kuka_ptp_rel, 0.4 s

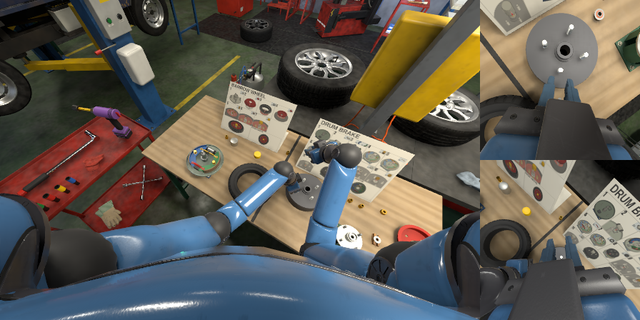R joints 16 4 128 14 -94 -38, 531 -284 292, 62 8 -78, 39 -89 22, 23. L joints -47 24 71 15 -71 -27, 439 -251 116, 9 -45 -89, -96 -29 5, 23. Torso joints 840. Base. Camera 100 1 892, 53 2 -85, 3 -100 0

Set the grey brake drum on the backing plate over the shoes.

R: PTP_REL {A1 7.09, A2 -1.19, A3 -8.58, A4 4.55, A5 1.11, A6 -11.69}
L: PTP_REL {A1 -1.22, A2 3.82, A3 -6.46, A4 0.35, A5 3.91, A6 -4.04}
